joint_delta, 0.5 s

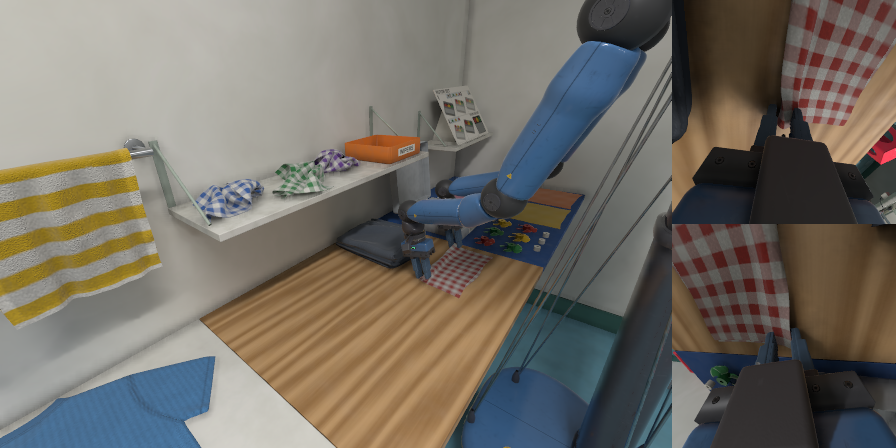R joints -7 15 59 2 -89 -84, 446 -162 800, -26 0 -97, 97 2 -26, 22. L joints -15 17 57 4 -88 -75, 442 103 801, -26 0 -97, -97 -2 26, 22. Torso joints 814. Base. Camera 25 942 1408, 63 -66 -41, -74 -67 -6

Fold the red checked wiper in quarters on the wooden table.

R501508489500502499500 L501508489500503499501 B500500500
